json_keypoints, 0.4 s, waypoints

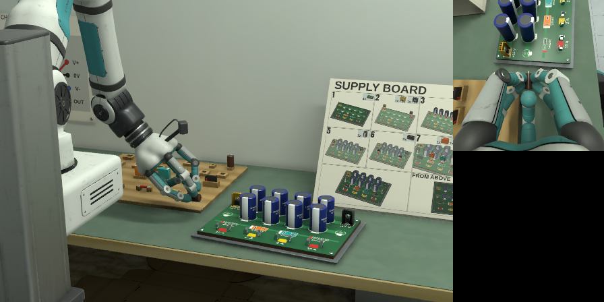R 484 -87 60, 11 -64 -76, -53 61 -59, 19, tips 0 -18 146, 18 -6 146, 9 10 148, 13 -17 93, -13 -5 148. Base. Camera -863 -684 607, 89 34 -30, 35 -94 -1
{"arm": {"points": [470.5, -10.6, 150.9, 494.4, -99.1, 71.1, 473.4, -75.2, 48.0], "thumb": [0.0, -17.9, 146.0], "index": [17.7, -5.6, 146.3], "middle": [9.5, 10.4, 147.7], "ring": [12.5, -16.9, 92.8], "little": [-12.6, -5.3, 148.2]}, "base": [0.0, 0.0, 0.000]}

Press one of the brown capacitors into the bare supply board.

{"arm": {"points": [473.0, -9.3, 157.3, 492.7, -94.0, 73.8, 480.1, -78.8, 59.0], "thumb": [0.0, -18.0, 146.1], "index": [17.8, -5.7, 146.3], "middle": [-3.5, 0.3, 138.5], "ring": [12.4, -16.8, 93.3], "little": [1.5, 2.9, 139.3]}}
